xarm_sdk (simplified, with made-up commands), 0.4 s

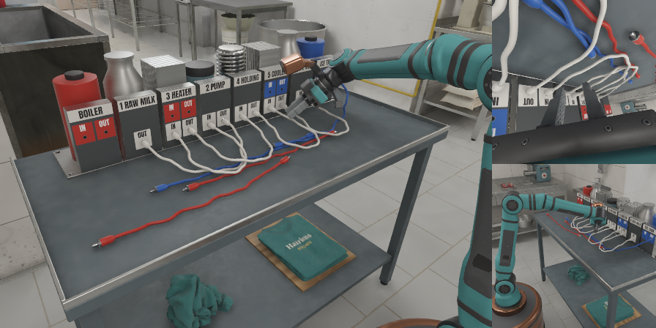R 750 235 107, 10 72 -68, -99 13 -1, 28. Camera -300 641 568, 84 -21 -51, -23 -97 2
arm.set_servo_cartesian([750.4, 234.7, 107.1, -179.1, 46.8, -97.0])
arm.set_gripper_position(219)

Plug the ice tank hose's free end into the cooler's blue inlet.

arm.set_servo_cartesian([719.6, 257.1, 83.0, -180.1, 45.3, -80.5])
